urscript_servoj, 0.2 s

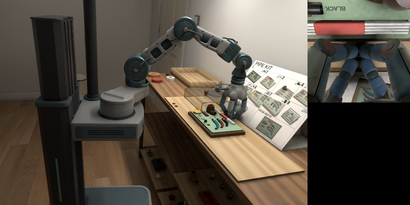R joints -58 68 39 82 0 59 -65, 599 61 28, 0 0 -100, 58 81 0, 11, tips 0 -15 157, 14 0 157, 0 15 157, -15 0 157. Torso joints 497. Base. Camera 99 -904 474, 12 92 -37, 99 -10 6
servoj([-1.0079, 1.1805, 0.6883, 1.4312, 0.0031, 1.0245, -1.1265])
rq_move(238)
set_thumb([0.000, -0.015, 0.157])
set_index([0.014, 0.000, 0.157])
set_middle([0.000, 0.015, 0.157])
set_ring([-0.015, 0.000, 0.157])
set_torso([0.497])
set_base([0.000, 0.000, 0.0000])

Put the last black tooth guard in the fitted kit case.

servoj([-1.0071, 1.1794, 0.6845, 1.4305, 0.0031, 1.0290, -1.1262])
rq_move(240)
set_thumb([0.000, -0.014, 0.157])
set_index([0.013, 0.000, 0.156])
set_middle([0.000, 0.014, 0.156])
set_ring([-0.014, 0.000, 0.156])
set_base([0.000, 0.000, -0.0001])
